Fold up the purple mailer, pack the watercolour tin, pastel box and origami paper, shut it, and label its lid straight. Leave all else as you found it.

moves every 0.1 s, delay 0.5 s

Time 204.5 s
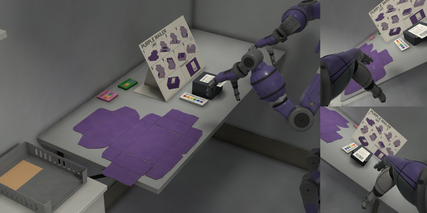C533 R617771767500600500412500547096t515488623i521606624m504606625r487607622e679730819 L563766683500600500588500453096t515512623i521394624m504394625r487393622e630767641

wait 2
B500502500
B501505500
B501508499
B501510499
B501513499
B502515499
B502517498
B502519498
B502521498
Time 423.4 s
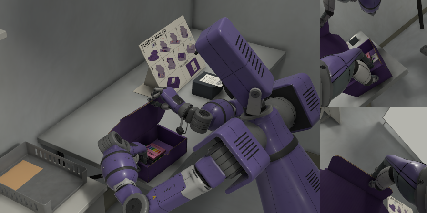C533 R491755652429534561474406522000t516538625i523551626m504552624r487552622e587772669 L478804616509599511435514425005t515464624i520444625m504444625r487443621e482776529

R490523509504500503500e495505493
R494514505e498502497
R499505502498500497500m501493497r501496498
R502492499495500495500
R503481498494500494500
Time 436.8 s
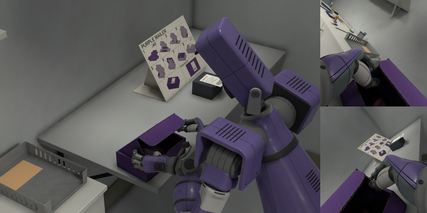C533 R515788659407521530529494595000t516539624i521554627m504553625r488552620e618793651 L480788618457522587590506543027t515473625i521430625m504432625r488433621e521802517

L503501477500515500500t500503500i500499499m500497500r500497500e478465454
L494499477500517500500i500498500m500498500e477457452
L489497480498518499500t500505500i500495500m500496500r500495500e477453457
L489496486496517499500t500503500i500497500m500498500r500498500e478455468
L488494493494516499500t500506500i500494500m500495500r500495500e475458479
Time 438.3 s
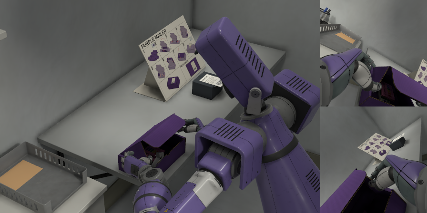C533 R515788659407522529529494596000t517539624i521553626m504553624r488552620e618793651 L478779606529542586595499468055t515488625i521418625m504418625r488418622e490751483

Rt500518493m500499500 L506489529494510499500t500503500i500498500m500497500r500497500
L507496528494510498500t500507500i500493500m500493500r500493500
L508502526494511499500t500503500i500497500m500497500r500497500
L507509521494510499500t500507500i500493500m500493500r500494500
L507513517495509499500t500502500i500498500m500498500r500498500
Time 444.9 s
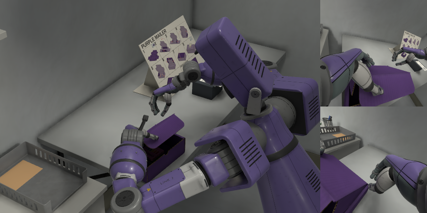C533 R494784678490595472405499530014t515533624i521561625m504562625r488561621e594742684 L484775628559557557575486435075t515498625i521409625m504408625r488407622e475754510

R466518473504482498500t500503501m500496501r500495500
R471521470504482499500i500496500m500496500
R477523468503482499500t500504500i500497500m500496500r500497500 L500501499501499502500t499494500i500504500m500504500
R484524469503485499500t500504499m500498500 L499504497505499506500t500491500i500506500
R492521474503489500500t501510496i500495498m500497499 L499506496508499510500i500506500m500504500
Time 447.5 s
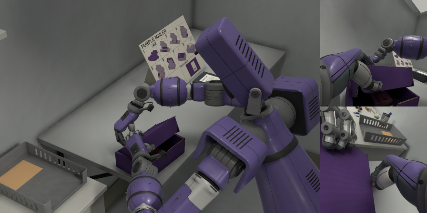C533 R465804652516598487407510464000t514542624i521552626m504551625r488551621e552749659 L484783627529548583564554446047t519483624i521423625m504420625r488410622e495779500

L502507498491500490500m499501500r499500500e485482499
L502508498491500491500t500499500i500498500m499501500r499501500e485482500
L502508498492500491500t500502500i500496500m499500500r499499500
L501506498493500491500t498506500i500492500m500495500r499495501
L502507498493500492500t497503499i500495500m500497499r498498501
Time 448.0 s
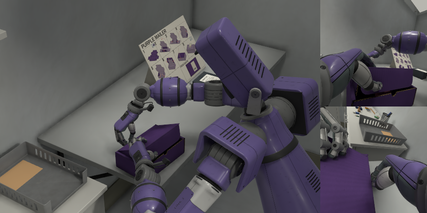C533 R465804652516598487407511464000t514542623i521552626m504551625r488551621e552749659 L487789624533550580568546443051t519486624i521424625m505417626r488408621e493776498

L502509498493500492500t495507499i500493500m500495499r498495501
L502510498494500493500t497503500i500496500m500499500r497497500
L501509498495500494500t499505500i500494500m500497500r497495500
L500508499496500495500i500497500r496496500
L500507499t500502500
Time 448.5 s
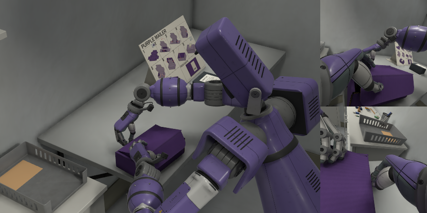C533 R465804652516598487407511464000t514542623i521552626m504551625r488551621e552749659 L488791623541555573574528438062t519491625i521416625m504413626r489402621e488769498

R499499501 L500504500
R497492503 L500494500498500498500r495501501
R495483505 L499484500r494503501
R497479507t501501500i500499499m500501500r500502500e496485501 L499478500r495503501
R501479508t501498500i500501499m500503500r500504500e500485505 L500478500r498503500
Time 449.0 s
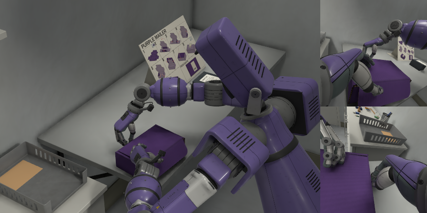C533 R465804652516598487407510464000t514542623i521552626m504551625r488551621e552749659 L489794622546556569575517436073t515497624i521410625m504409625r491395621e486766499

R505481509t500493501i500507500m500508501r500508500 L501486500r500503500
R505483507t500496500i500504500m500504500r500504500 Lr502501500
R505482506t500492500i500508500m500507500r500507500 Lr503500500
R506482507t500497500i500503500m500503500r500502500
R506482507t500493500i500507500m500507500r500507500 Lr501502500
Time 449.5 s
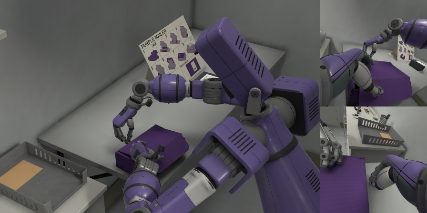C533 R464798654516598487407510464000t515542624i521552625m504551625r488552621e551744659 L489788622546557568576515436074t515498624i521410625m504409625r484396622e483762498

R505483507m500505500 Lr500503500
R503489504 Lr500504500
Lr500504500
Lr500504500
R500500500 Lr500504500
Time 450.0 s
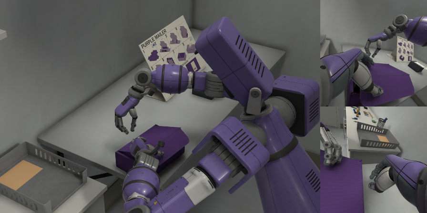C533 R467788657516598487407510464011t515534624i521560625m504560625r488560621e554740663 L490785622547557568576514436074t515498624i521410625m504409625r487398622e483761498

Lt500502500i500497500m500498500r500501500
L498497502499500499500
L496494503498500498500
L495492504497500497500t500503500i500497500m500497500r500498500
L494491505496500496500t500502500i500498500m500498500r500499500
L493489506494500493500r500501500
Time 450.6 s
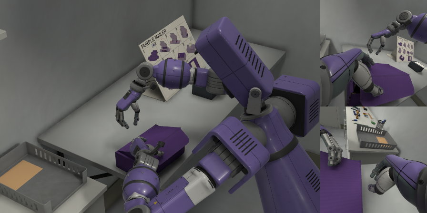C533 R468784659516598487407510464020t515529624i521564625m504564625r488565621e554738664 L490785622547557568576515436075t515498624i521409625m504409625r487404622e483761498

L492486507493499491500i500501500r500503500
L491485507492500490500r500502500
L491486507492500491500
L494491505495500494500
hold
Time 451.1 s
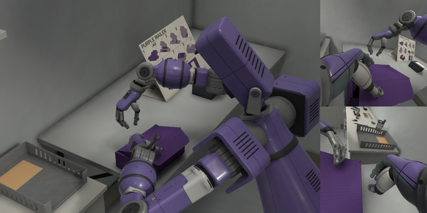C533 R468784659516598487407511464020t515529624i521564625m504564625r488565621e554738664 L487780624552557564576503436081t515501624i521405625m504405625r487403622e479757502

hold
hold
L501499500500507504500t500496500i500502500m500501500r500502500
L501499500501514508500t500491501i500504500m500503500r500503500e496492502
L501499499502517509500t500497500i500501500m500501500
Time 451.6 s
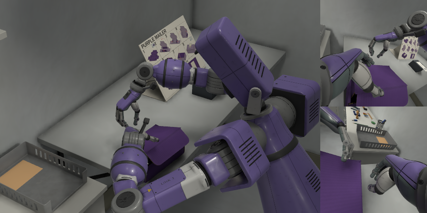C533 R468784659516598487407510464020t515529624i521564625m504564625r488565621e554738664 L484776627558557559576488436081t515501624i521406625m504405625r487405622e475753507

L501499498504516509500t500493500i500504500m500503500r500502500
L503499497506516508500t500502500i500501500
L505500495507515508500t500502500i500501500r500502500
L506502494509515508500t500503500r500501500
L507502493511514507500r500501500
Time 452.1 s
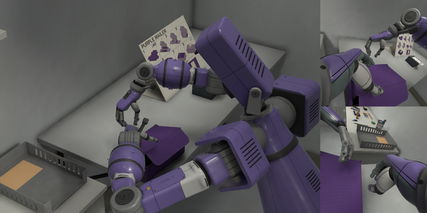C533 R468784659516598487407511464020t515529624i521564625m504564625r488565621e554739664 L484776626561561550566496425073t515495625i521409625m504407625r487407622e474751508

L509503491513513507500t500496500i500503500m500502500r500501500
L510504490514511507500t500499500i500501500
L512506490515510507500t500496500i500503500r500501500
L514507490516509507500t500501500i500501500r500502500
L515508489517507507500t500500499m500501500
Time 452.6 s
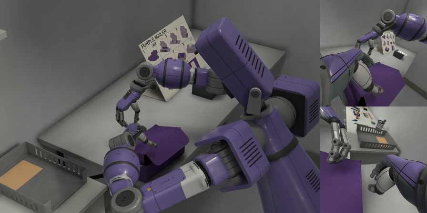C533 R468784659516598487407510464020t515529624i521564625m504564625r488565621e554739664 L487776623565564542542516411072t515497625i521410625m504409625r487409622e476754507

L516510489517506507500t500499500m500502500r500502500
L517510490517504507500t500496500i500503500
L517511490518503507500t500498500i500501500m500502500r500502500e525527491
L516511490518501507500i500501500
L515512491517499507500i500501500m500502500r500502500
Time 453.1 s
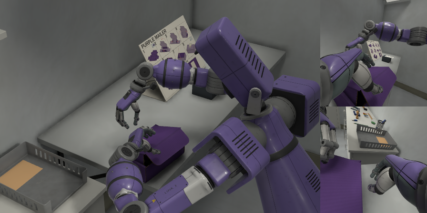C533 R468784659516598487407510464020t515529624i521564625m504564625r488565621e554739664 L494779618564559548523545414068t515494624i521413625m504411625r487411622e483764502

L514513492517498507500
L513513494517497507500t500498500i500502500m500502500r500502500
L511512496517495508500t500495500i500502500m500501500
L509512497516494508500t500497500i500502500m500502500r500502500
L506511498515492508500t500496500i500502500
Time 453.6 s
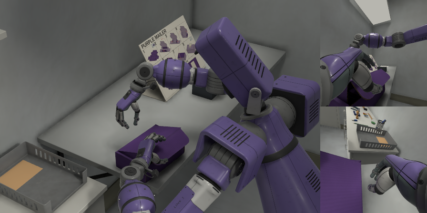C533 R468784659516598487407510464020t515529624i521565625m504564625r488565621e554739664 L502784613559549564514572432063t515492624i521414625m504414625r488414622e497779497

L504511499514490508500t500492500i500505500m500503500r500502500e535519507
L502510500513489508500t500499500i500501500m499500500
L499509502512489508500t500495500i500503500m500502500r500502500
L497508504511487509500t500503500i500499500m500502500
L495506505509487508500i500501500
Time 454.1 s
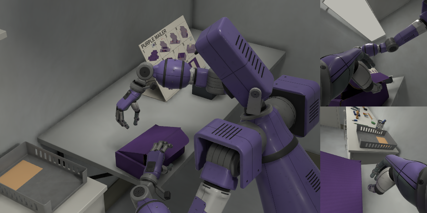C533 R468784659516598487407510464020t515529624i521564625m504564625r488565621e554739664 L506790611543533584507591460055t515487624i521418625m504417625r488416622e517793498

L492501507507489506500i500499500r500501500
L489496508505493504500
L487491510502496503500
L488487510
L492482507
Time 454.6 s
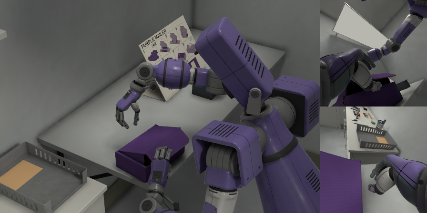C533 R468784659516598487407510464020t515529624i521564625m504564625r488565621e554739664 L504793613521521595500598479051t515485624i521420625m504419625r488418622e535801505

L496479503e489497496
L499477501e490496494
L500477500e491496495
L498477501e491497497
L496478503e488497499
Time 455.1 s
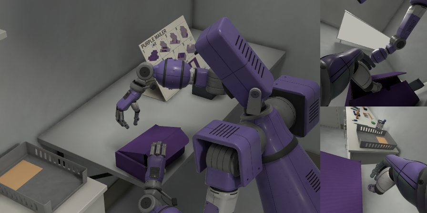C533 R468784659516598487407510464020t515529624i521564625m504564625r488565621e554739664 L499788618514518597497598483053t515487624i521419625m504419625r488419622e533803510

L495478505e486497501
L494480505e486497502
L495486503e490498502
Le495499501
L501505499
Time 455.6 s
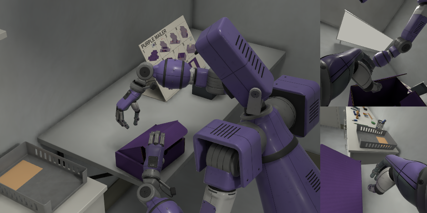C533 R468784659516598487407510464020t515529624i521565625m504564625r488565621e554739664 L497775619514518597497598482053t515487624i521419625m504419625r488419622e527801508

L503512498
L503510498
hold
hold
hold
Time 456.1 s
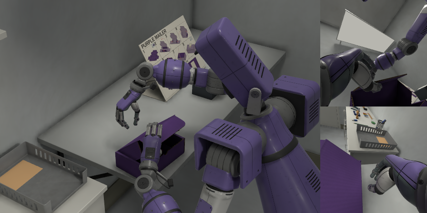C533 R468784659516598487407510464020t515529624i521565625m504564625r488565621e554739664 L496772620514518597497598483053t515487624i521419625m504419625r488419622e524800508

L507502494
L513503488499502499500t500501500i500499500m500499500r500499500
L512502489497506497500
L505498495495511495500t500502500i500498500m500498500r500498500
L500496499493514494500
L498495501491515493500t500503500i500498500m500498500r500498500e467487497
